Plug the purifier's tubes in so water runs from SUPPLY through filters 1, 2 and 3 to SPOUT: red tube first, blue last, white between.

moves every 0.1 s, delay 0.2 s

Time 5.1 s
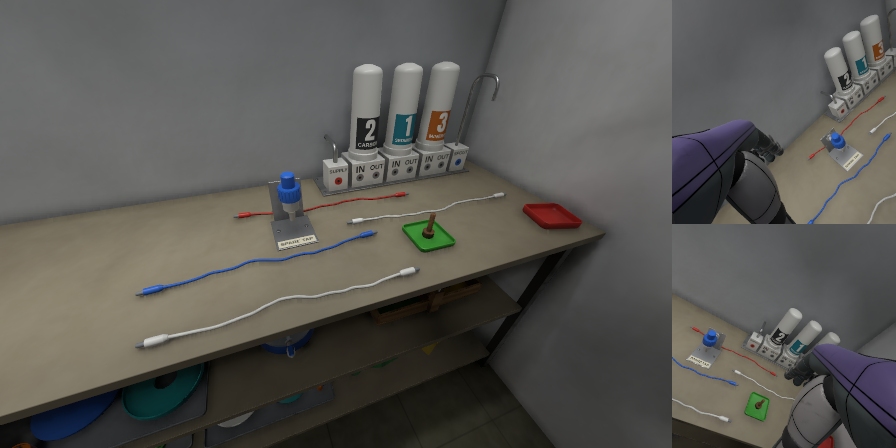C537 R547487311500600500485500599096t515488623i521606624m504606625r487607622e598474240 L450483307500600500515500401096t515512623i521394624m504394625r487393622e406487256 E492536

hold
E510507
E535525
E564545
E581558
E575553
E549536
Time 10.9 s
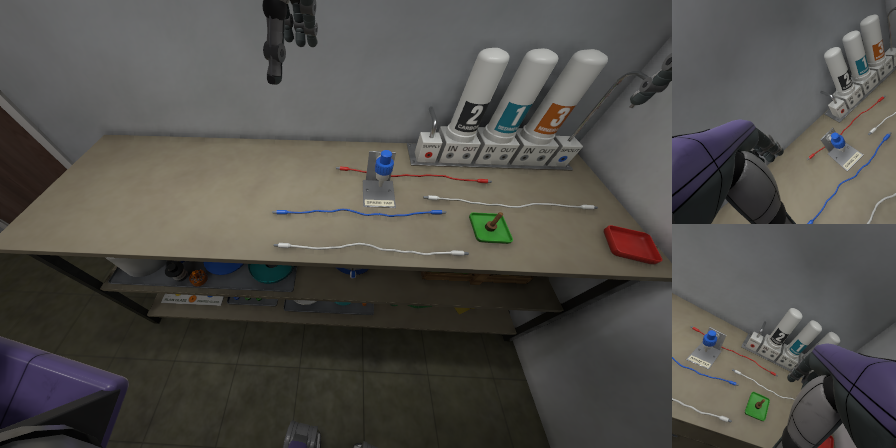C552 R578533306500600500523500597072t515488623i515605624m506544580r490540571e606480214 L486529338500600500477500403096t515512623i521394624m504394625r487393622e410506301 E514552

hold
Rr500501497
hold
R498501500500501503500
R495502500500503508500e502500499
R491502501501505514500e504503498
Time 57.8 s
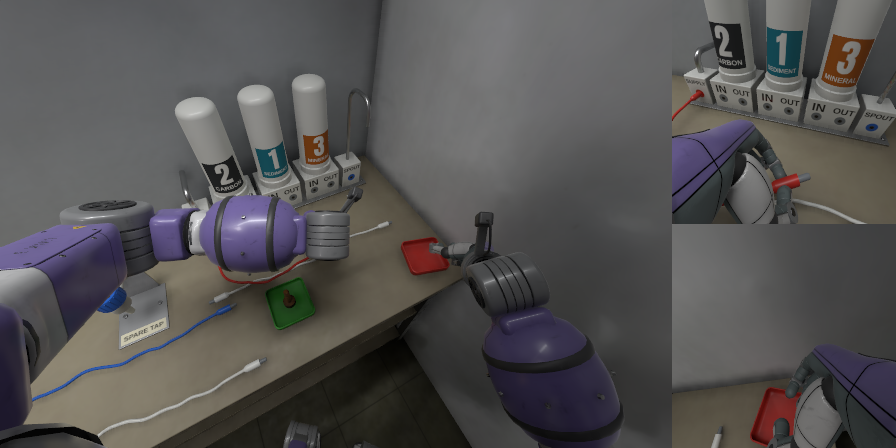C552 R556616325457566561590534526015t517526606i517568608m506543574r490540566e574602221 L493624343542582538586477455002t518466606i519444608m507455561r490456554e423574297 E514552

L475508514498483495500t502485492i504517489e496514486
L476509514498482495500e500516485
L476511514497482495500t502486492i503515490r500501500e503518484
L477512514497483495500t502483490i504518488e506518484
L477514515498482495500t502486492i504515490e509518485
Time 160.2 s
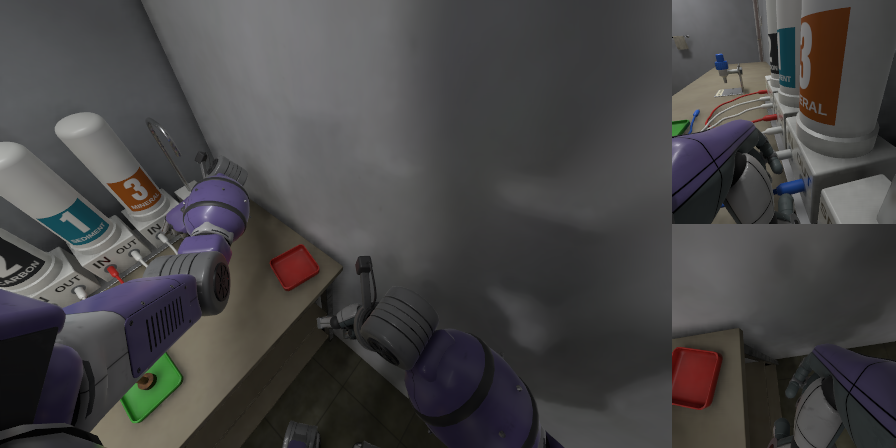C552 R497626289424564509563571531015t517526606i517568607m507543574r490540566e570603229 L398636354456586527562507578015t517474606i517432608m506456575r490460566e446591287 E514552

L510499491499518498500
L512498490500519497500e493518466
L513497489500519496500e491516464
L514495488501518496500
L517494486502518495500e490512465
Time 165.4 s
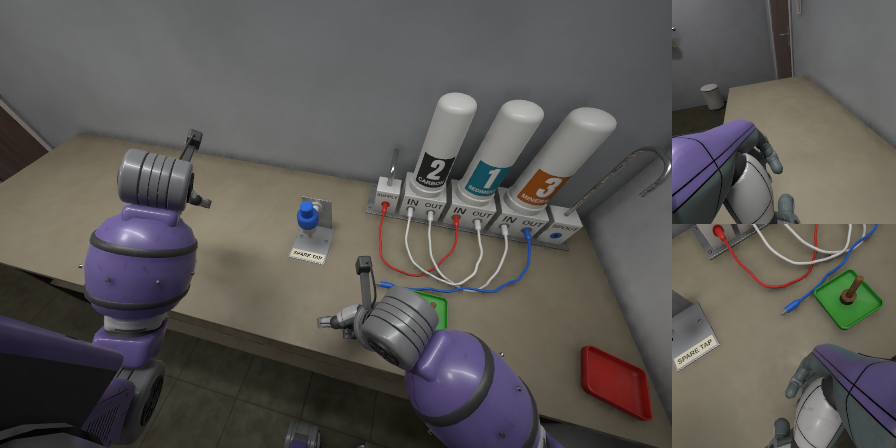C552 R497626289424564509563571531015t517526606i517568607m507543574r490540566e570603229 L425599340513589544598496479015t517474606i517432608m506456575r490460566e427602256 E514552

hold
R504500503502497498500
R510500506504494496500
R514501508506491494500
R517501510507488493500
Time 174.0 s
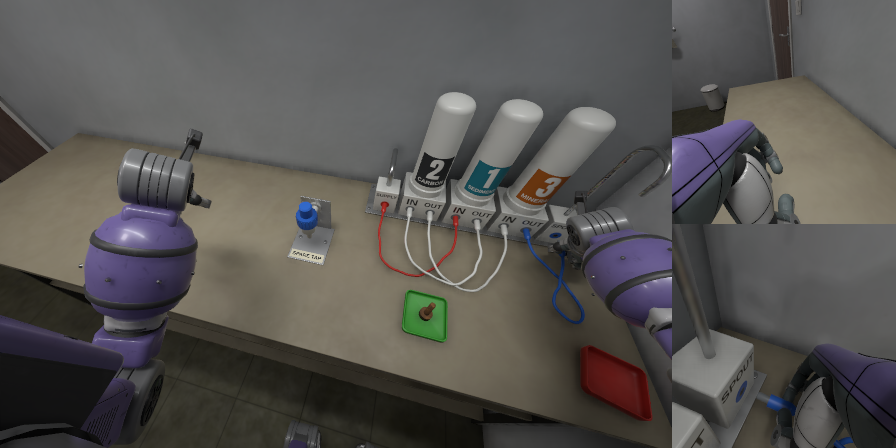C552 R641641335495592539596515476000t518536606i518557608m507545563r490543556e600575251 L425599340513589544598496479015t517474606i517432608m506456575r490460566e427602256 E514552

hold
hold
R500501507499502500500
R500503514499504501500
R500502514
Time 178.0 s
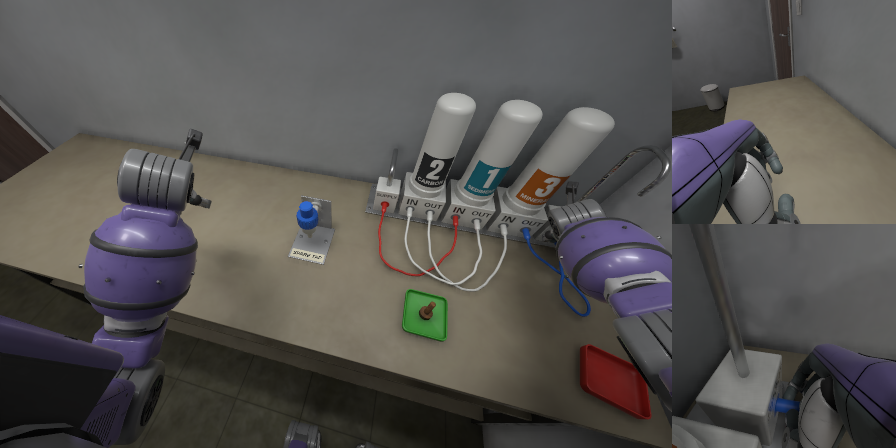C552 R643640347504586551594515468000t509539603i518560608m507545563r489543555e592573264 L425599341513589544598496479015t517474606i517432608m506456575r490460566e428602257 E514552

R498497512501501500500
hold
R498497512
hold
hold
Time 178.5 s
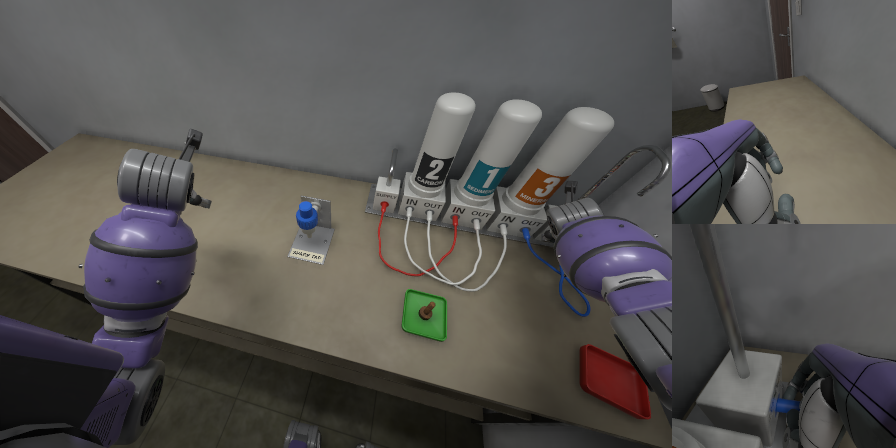C552 R643640347505586551593515466000t509539603i518560608m507545563r489543555e591573265 L425599341513589544598496479015t517474606i517432608m506456575r490460566e427602257 E514552

R498497509
R497497506
R496497503e506498495
R495497501t512524483i507471478e507499495
Rt510517490i505476484m500499502r501499503e503500497
Rt508503499i502492495m500499506r501499505
Rt506491502i500504499m499499510r501497508
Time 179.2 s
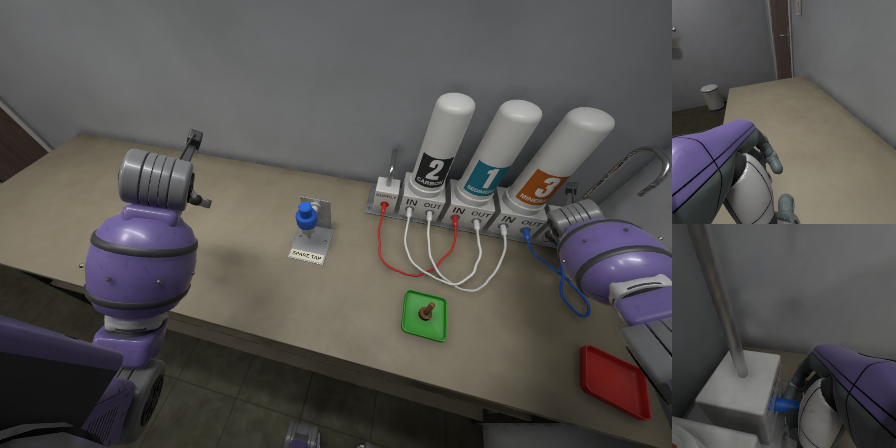C552 R642640346505585552593515467000t511539604i518560609m507545563r489543555e593573261 L424599340513589544598496479015t517474606i517432608m506456575r490460566e427602256 E514552

Rt506488503i499506499m499500509r500499506
Rt503487503i498506498r500499505
Rt501495501i499504499r500499503
Rt500500499i499502499r500499502
R500499499t499500499m500499501
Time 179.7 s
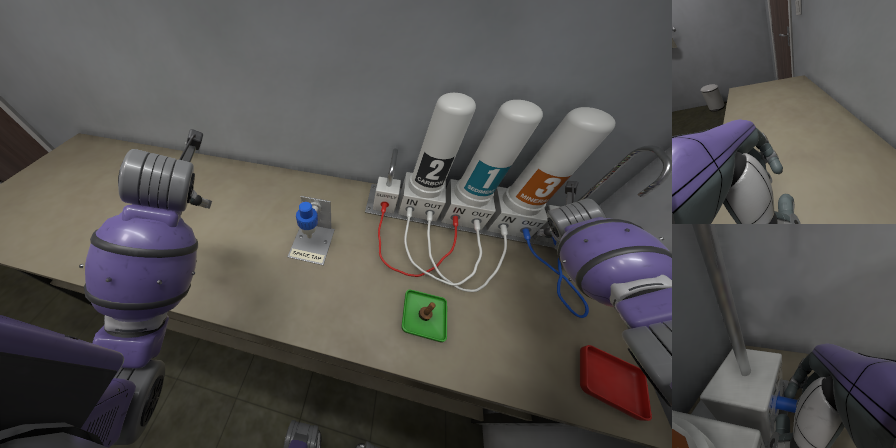C552 R642639347504585552593515468015t518526607i517568607m506544574r490541565e593573261 L425599340513589544598496479015t517474606i517432608m506456575r490460566e427602256 E514552

R500493496
R500487491i500500501
R496486481
R491489471
R485490465
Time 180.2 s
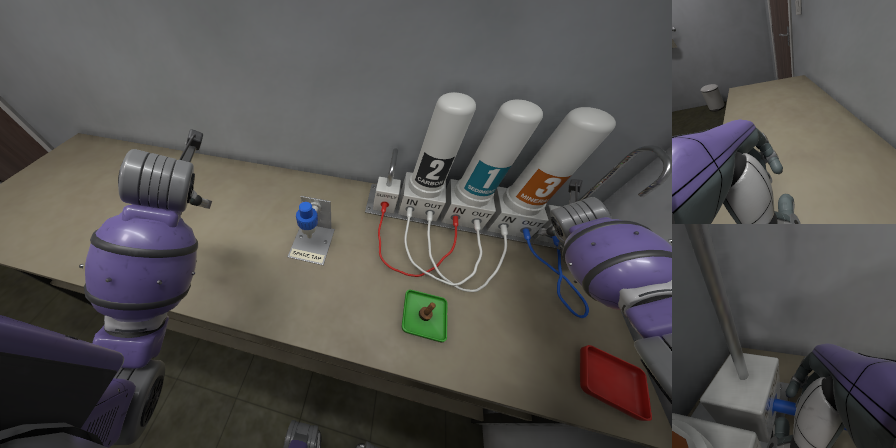C552 R641636344504585552593515468015t517526606i517569608m506543575r490540566e598574254 L425600340513589543598496479015t517474606i517432608m506456575r490460566e427602256 E514552

R479488462e521499456
R473485462e519495460
R470483464e516494465
R469483469499500501500e512494473
R471484475
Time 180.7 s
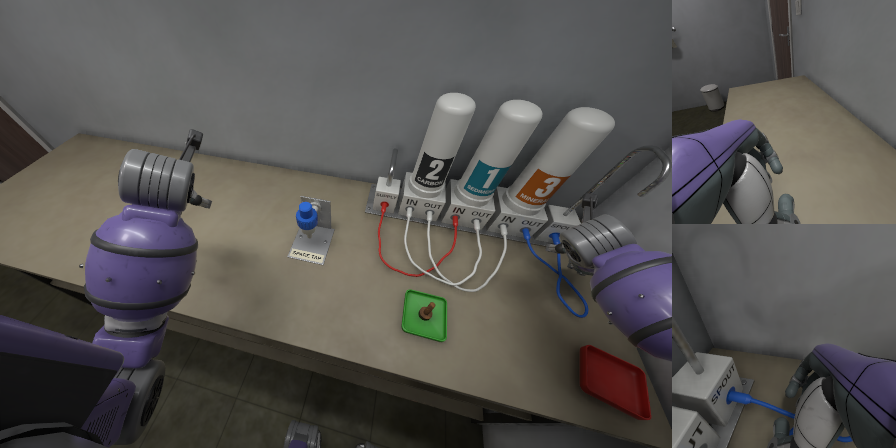C552 R629628323505585552594515468015t517526606i517569608m506543575r490540566e608574232 L425600340513589543598496479015t517474606i517432608m506456575r490460566e427602256 E514552

R476487482
R481491487
R489495493
hold
hold
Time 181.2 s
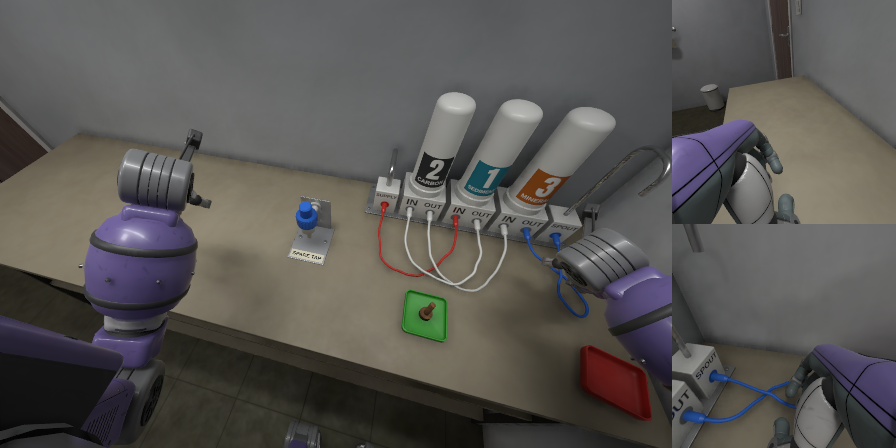C552 R617622314504585552593515468015t517526606i517569608m506543575r490540566e611572226 L425599340513589544598496479015t517474606i517432608m506456575r490460566e427602256 E514552

hold
hold
hold
hold
hold
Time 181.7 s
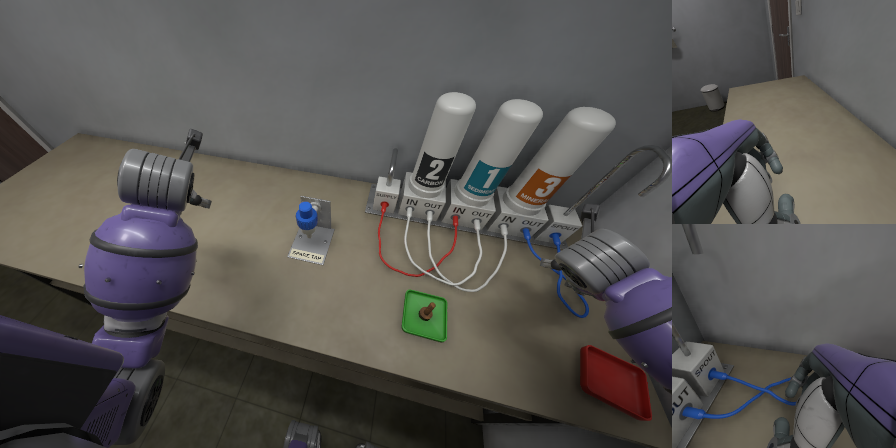C552 R617622314504586552593515468015t517526606i517569608m506543575r490540566e611572226 L424599340513589544598496479015t517474606i517432608m506456575r490460566e427602256 E514552

hold
hold
hold
hold
hold
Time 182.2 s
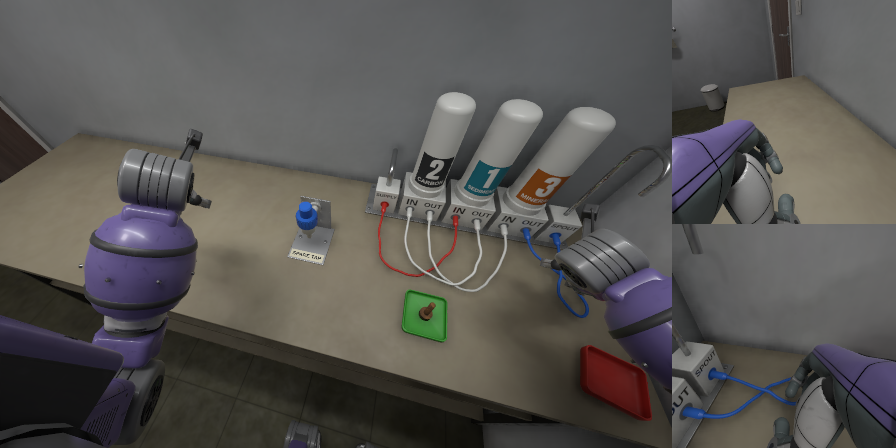C552 R617622314504586552593515468015t517526606i517569608m506543575r490540566e611572226 L424599340513589544598496479015t517474606i517432608m506456575r490460566e427602256 E514552

done
